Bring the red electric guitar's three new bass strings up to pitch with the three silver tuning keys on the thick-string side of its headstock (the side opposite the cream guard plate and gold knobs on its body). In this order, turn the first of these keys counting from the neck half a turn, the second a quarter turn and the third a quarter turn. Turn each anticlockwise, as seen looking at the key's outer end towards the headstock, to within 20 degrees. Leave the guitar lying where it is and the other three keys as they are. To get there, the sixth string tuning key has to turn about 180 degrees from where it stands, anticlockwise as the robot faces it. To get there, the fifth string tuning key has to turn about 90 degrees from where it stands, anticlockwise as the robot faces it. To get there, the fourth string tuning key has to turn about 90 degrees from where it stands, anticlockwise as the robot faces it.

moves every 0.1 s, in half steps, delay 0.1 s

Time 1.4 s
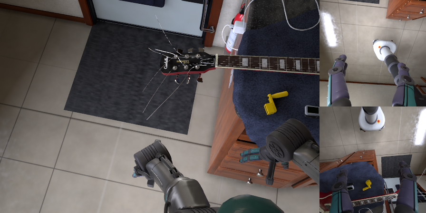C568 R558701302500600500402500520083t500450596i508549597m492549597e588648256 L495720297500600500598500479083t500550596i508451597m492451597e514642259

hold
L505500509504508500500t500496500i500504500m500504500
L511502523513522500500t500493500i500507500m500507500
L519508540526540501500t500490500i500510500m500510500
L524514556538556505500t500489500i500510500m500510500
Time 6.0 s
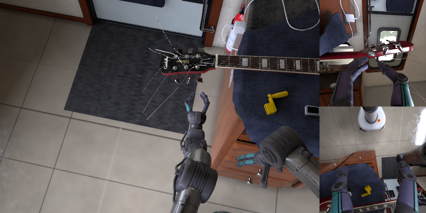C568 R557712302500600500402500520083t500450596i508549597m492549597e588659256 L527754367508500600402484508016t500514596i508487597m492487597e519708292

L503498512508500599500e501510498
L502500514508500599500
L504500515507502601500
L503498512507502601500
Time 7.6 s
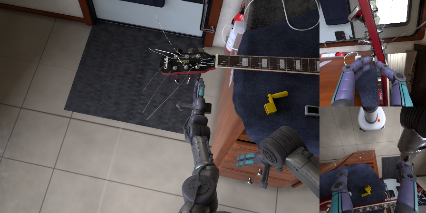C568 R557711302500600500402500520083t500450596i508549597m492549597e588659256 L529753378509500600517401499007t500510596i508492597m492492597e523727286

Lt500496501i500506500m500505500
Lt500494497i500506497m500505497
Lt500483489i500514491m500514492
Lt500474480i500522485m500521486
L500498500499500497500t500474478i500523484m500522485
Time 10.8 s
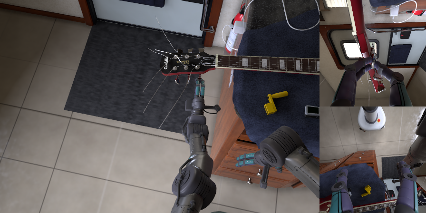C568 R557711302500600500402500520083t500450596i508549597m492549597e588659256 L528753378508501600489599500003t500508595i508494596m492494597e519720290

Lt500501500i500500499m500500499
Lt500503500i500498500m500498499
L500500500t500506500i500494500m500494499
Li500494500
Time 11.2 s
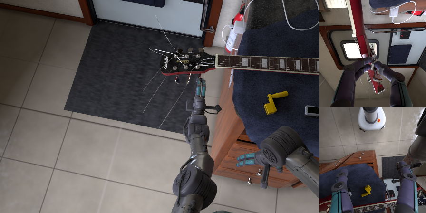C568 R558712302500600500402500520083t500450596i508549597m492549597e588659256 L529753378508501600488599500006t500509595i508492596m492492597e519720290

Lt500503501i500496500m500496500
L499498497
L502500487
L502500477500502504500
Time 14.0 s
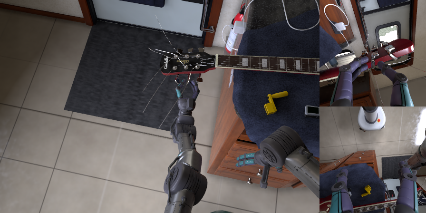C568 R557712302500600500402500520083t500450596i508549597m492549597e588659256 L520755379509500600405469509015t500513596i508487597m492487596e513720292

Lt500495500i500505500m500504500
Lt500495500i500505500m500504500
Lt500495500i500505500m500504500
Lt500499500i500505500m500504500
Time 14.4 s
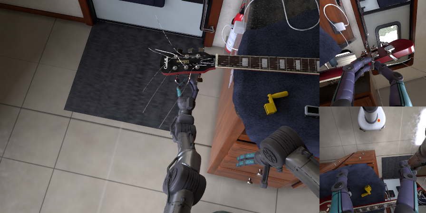C568 R557712302500600500402500520083t500450596i508549597m492549597e588659256 L520755379509500600405469509004t500508597i508492597m492492597e513721292

Li500500499m500505500
Lt500487493i500509495m500508496
Lt500476484i500517490m500515491
L500500500500500496500t500470475i500523485m500521485
L501500498498500477500t500472477
L501500498496500454500m500521486
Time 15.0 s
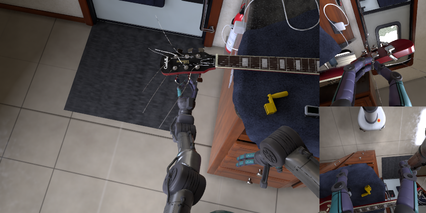C568 R557712302500600500402500520083t500450596i508549597m492549597e588659256 L520755379509500600405471509000t500505596i508494596m492494596e513721292

L501500498493500426500i500522486
L501498498492500405500m500522486
L500498500492498396500
L500500500491498394500
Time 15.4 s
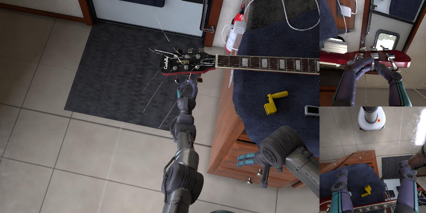C568 R557712302500600500402500520083t500450596i508549597m492549597e588659256 L520755379509500600403522509000t500505596i508494596m492494596e511720293

L499500497491500394500
L498500499492500396500
L498500499492500414500
L498500499494500437500
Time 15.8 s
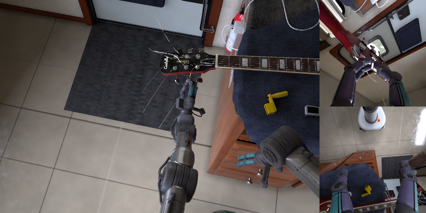C568 R558712302500600500402500520083t500450596i508549597m492549597e588659256 L520755379509500600448585505000t500505596i508494596m492494596e509720294

L498500499496500467500
hold
hold
L498500499500500500500t500478485i500517491m500518490
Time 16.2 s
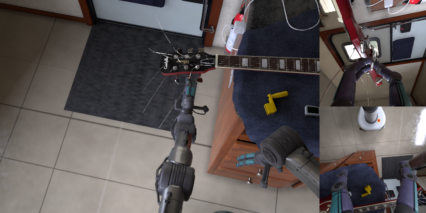C568 R558712302500600500402500520083t500450596i508549597m492549597e588659256 L520755379509501600475597502000t500505596i508494596m492494596e508720294

Lt500492496i500506497m500507497
Lt500501500i500499500m500499500
hold
L498500499t500501500
Li500500499m500500499
Lt500503499i500498499m500498499
Lt500506500i500495500m500495500
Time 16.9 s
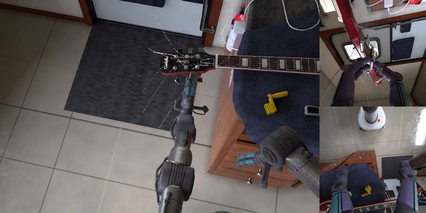C568 R557712302500600500402500520083t500450596i508549597m492549597e588659256 L520755379509501600475597502005t500507596i508492597m492491597e508720294

Li500494500m500495500
Li500497500m500497500
L499500497t500502500i500499500m500499500
L498500490
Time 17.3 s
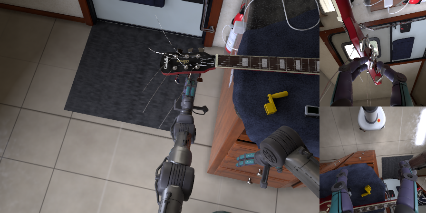C568 R557712302500600500402500520083t500450596i508549597m492549597e588659256 L520755379509501600475597502015t500513596i508487596m492486596e507720294

L494500480501500503500
L489502472502500519500
L481502475504500537500
L471506486506500558500
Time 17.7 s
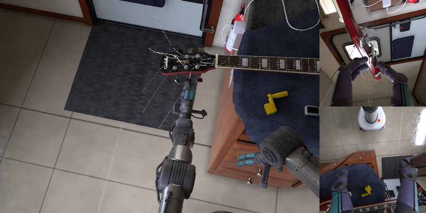C568 R558712302500600500402500520083t500450596i508549597m492549597e588659256 L519756375509500600469595502016t500514596i508487596m492486596e508715295

L464508496508500572500
L470506503505500564500
L480502506503500546500
L490502502501500525500
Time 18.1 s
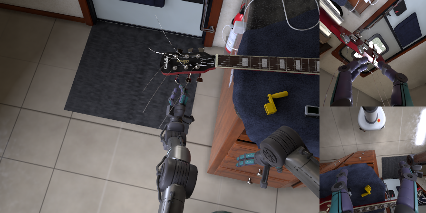C568 R557712302500600500402500520083t500450596i508549597m492549597e588659256 L512757374509500600430571506016t500514596i508487596m492486596e508715295

L496502500502500510500
hold
hold
hold
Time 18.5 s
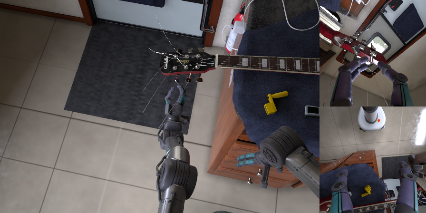C568 R557712302500600500402500520083t500450596i508549597m492549597e588659256 L510758374509500600422562507016t500514596i508487596m492486596e508716295

hold
L502496510
L504494520499502497500
L505498522
L503500521t500499500m500501500
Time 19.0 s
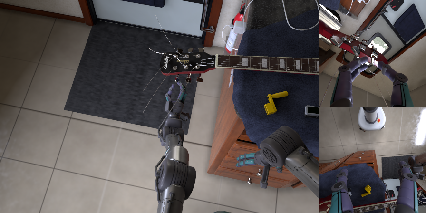C568 R557712302500600500402500520083t500450596i508549597m492549597e588659256 L511757377510500600423563508016t500514596i508487596m492486596e507717295

Lt500495500i500504500m500504500
L500498504
Lt500495500m500504500
Lt500495500i500504500m500504500
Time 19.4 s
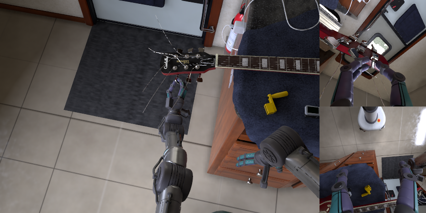C568 R557712302500600500402500520083t500450596i508549597m492549597e588659256 L511757380510500600423563507009t500510596i508490596m492489596e506721294

L501500498t500495500i500504500m500504500
Lt500501500i500504500m500504500
Li500504500m500505500
Li500505500m500501500
Lt500498499i500501500
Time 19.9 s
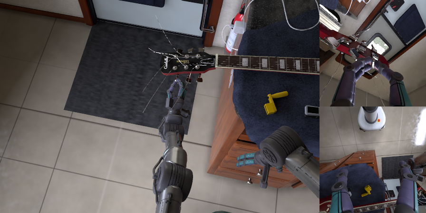C568 R557712302500600500402500520083t500450596i508549597m492549597e588659256 L511757379510500600423563507005t500509597i508493597m492493597e506721294

Lt500486494i500507496m500509496
Lt500476485i500516490m500518490
L500500500500500496500t500472478i500522485m500523485
L500500500498500477500
L500500500496500454500m500523485
L501498498493500426500
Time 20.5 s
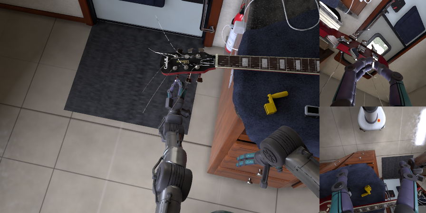C568 R557712302500600500402500520083t500450596i508549597m492549597e588659256 L511757380510500599428569507000t500506595i508495596m492495596e505721294

L499498497490500404500
L500500500490500396500
L500500500491500394500
L499500497489500393500
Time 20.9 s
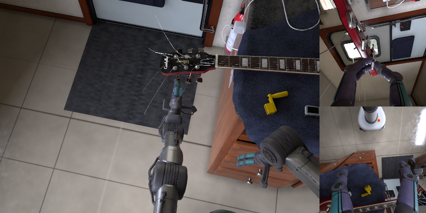C568 R557712302500600500402500520083t500450596i508549597m492549597e588659256 L511757380510500599485599501000t500506595i508495596m492495596e503721295

L499500497489500397500
L501500498491500416500
L500500500493500439500
L500500500496500467500
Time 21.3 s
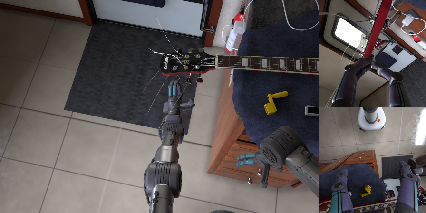C568 R557712302500600500402500520083t500450596i508549597m492549597e588659256 L511757379510500599555583494000t500506595i508495596m492495596e500721295

hold
L501500498501500498500
Lt500475480m500524484
hold
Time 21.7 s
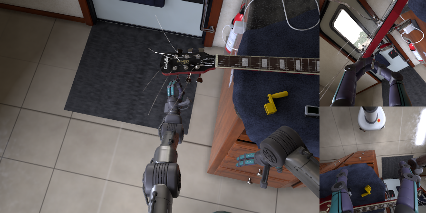C568 R557712302500600500402500520083t500450596i508549597m492549597e588659256 L511757380510500600567574493000t500506595i508495596m492495596e500721295

Lt500480486i500517490m500519489
Lt500492496i500506497m500507497
Lt500501500i500499500m500499500
hold
Lt500501500
Li500500499m500500499
Lt500503500i500498500m500498500
Lt500505500i500495500m500494500
Li500495500
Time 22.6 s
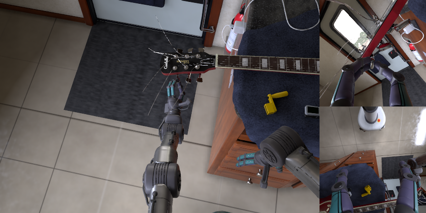C568 R557712302500600500402500520083t500450596i508549597m492549597e588659256 L511757379510500599567574493007t500509595i508491596m492491597e500721295

Lm500497500
L499500497
L497500488t500501501
L497500474497500501500t500503501i500498501m500498500
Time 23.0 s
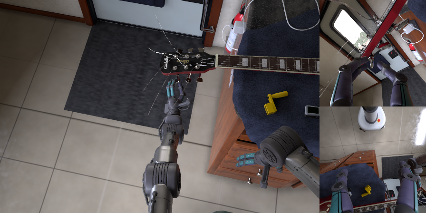C568 R557712302500600500402500520083t500450596i508549597m492549597e588659256 L511757379510500600567574493015t500513596i508487596m492487597e500721295

L496500456t500506500i500495500m500495499
L494498444t500509500i500491500m500492500
L494498437m500493500
L496500438
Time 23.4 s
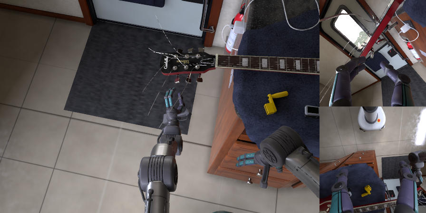C568 R557712302500600500402500520083t500450596i508549597m492549597e588659256 L510757369510501599566574493028t500520596i508481597m492481597e497712297

L495500451
L496500467
L499498484m500499500
hold
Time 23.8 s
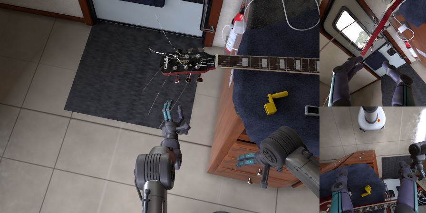C568 R557712302500600500402500520083t500450596i508549597m492549597e588659256 L509757360510501599566574493034t500523596i508478597m492478597e495706297

hold
hold
hold
hold
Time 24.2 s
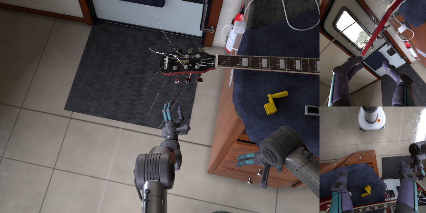C568 R557712302500600500402500520083t500450596i508549597m492549597e588659256 L509757359510501599566574493034t500523596i508478597m492478597e495706297

hold
hold
hold
hold
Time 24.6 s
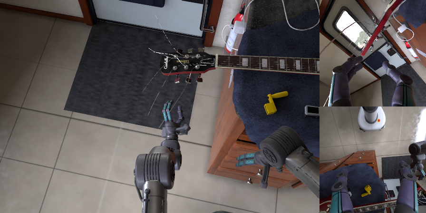C568 R557712302500600500402500520083t500450596i508549597m492549597e588659256 L509757359510501599566574492034t500523596i508478597m492478597e495706297

done
